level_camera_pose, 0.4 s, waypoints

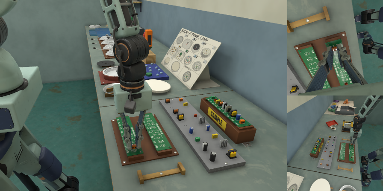R -29 413 518, 0 100 0, -97 0 -25, 14. Base. Camera 467, 0 45 90, 100 0 0
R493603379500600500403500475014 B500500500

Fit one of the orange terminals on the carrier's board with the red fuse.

R493606379500600500403500475008
